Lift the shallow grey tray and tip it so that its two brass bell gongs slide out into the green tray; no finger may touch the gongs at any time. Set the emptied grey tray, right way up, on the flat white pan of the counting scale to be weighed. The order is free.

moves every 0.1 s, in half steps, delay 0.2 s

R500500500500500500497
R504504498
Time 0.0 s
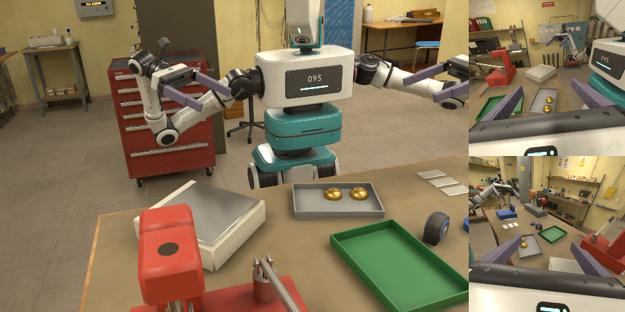C525 R484571496581533451448501415128e432617562 L622575500405526486484494598128e687603569

R506512495500500500489
R520530487501498502500
R536550477502498504488
R550568469502498504500
R557578466501496506486
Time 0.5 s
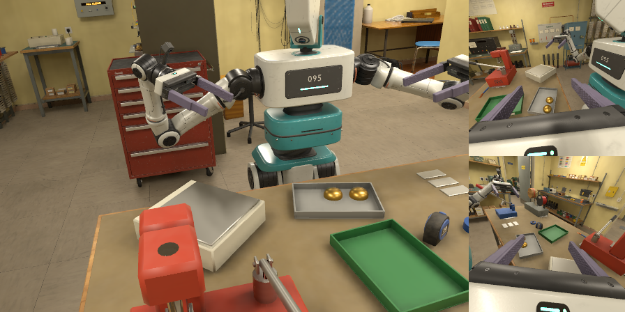C525 R488576493581534452449501414107e433618562 L622575500405526486484494598128e687603569

R561580464501496506500
R565578464503496507485
R565578464504494509500
R568576465503492512485
R570574464503492512500
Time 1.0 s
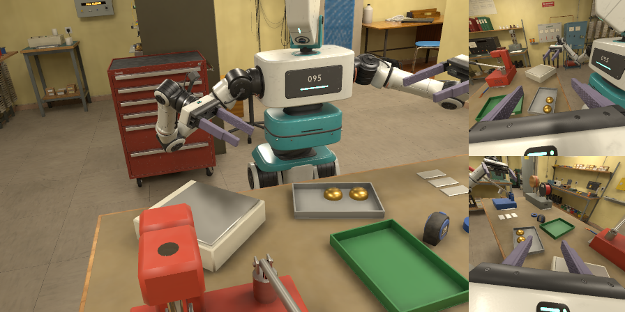C525 R505598484580540456452500412076e436624564 L622575500405526486484494598128e687603569

R572572465504492514486
R572568465505490515500
R571564468505490515500e508474431
R569558469504490518488e539514417
R575554471505486520500e560528405
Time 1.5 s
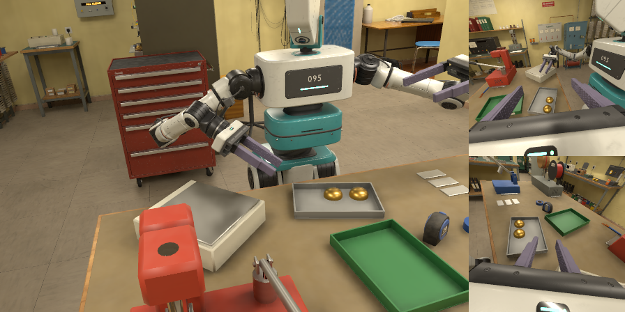C525 R525618474578552466461498408046e433616555 L622575500405526486484494598128e687603569

R579550471506484524492e573522399
R581544475508484527500e585512396
R580536477508484527497
R574528480508482527500
R565520484508482527500
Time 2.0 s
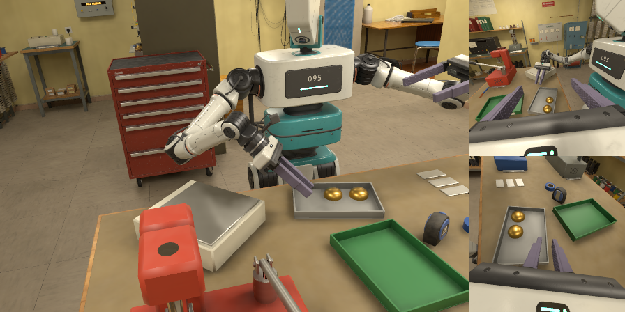C525 R546632467569570481476497403023e450620529 L622575500405526486484494598128e687603569

R552510488506486524500
R536504493505490515500
R519502498501494508500
R508502499
R504500498500500500500
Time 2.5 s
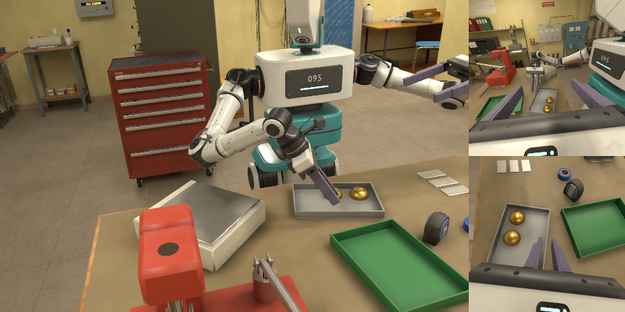C525 R561636464555583495490500401023e472615510 L623575500405526486484494598128e687603569

hold
hold
R504510500
R513522499
R521534497
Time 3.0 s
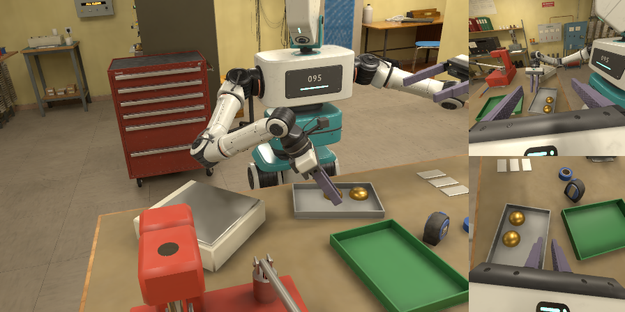C525 R561636463554584495490500400023e473615509 L622575500405526486484494598128e687603569

R527540497
R525540497
R521532497
R514522498
R508512499
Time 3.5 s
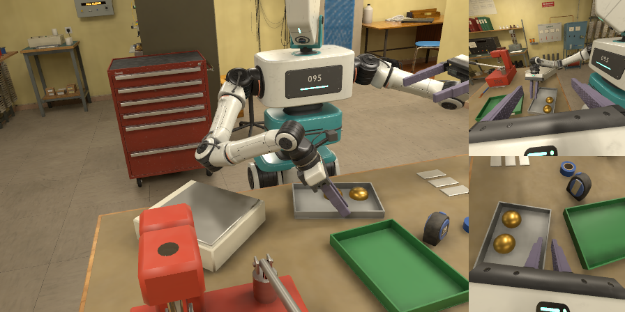C525 R567646463554584495490500400023e477618510 L622575500405526486484494598128e687603569

R503506501
hold
R500500500
R499498498500500500476
hold
R500500500
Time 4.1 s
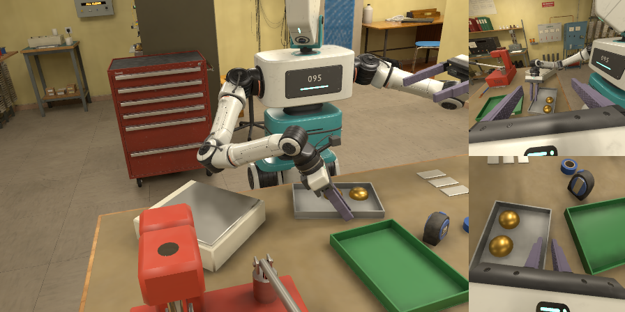C525 R569649463554584495490500400023e478620510 L622575500405526486484494598128e687603569

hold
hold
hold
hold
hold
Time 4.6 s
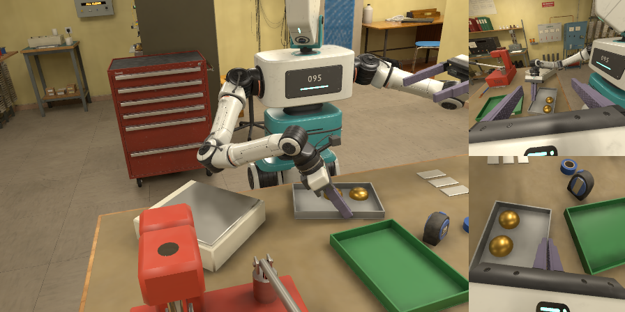C525 R569648462554584495490500400003e478620510 L622575500405526486484494598128e687603569

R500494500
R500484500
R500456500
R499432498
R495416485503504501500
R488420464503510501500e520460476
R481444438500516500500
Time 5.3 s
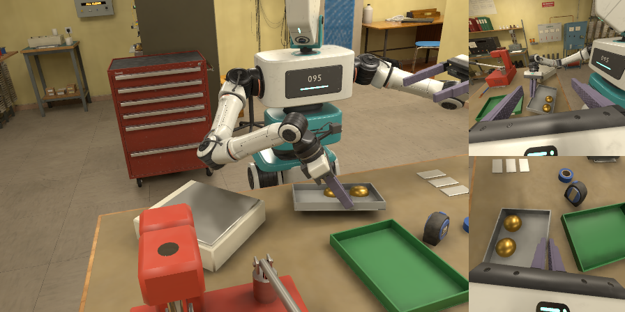C525 R569638462554584494490500401008e479616508 L622575500405526486484494598128e687603569

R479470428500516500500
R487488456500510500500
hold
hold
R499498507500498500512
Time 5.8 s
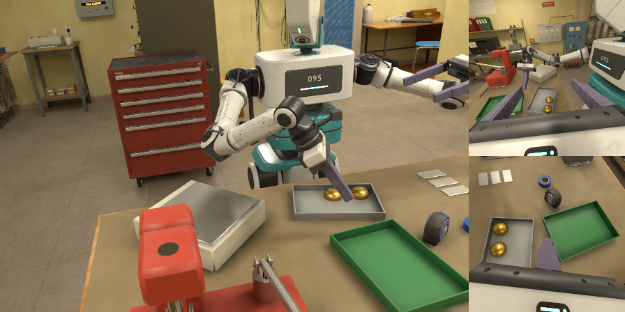C525 R565627449553584489479501402000e483607503 L622575500405526486484494598128e687603569

R495498518501496502524
R490512537500492504500
R488528551500486504500
R488540547502488504500
R491542535502492504500
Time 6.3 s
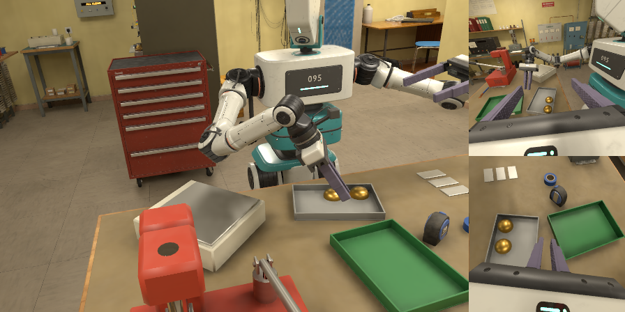C525 R563628455552585491484500401024e481608503 L622575500405526486484494598128e687603569

R496530520501494502500
R497516508
hold
hold
hold
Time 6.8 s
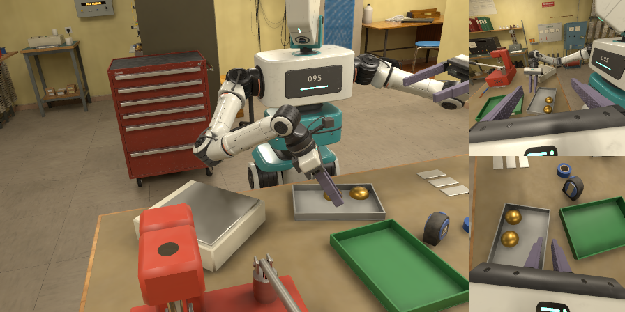C525 R562636461551586495490500401024e476613507 L622575500405526486484494598128e687603569

R506512499
R511524500
R517538499
R523544498500498500500
R523542498
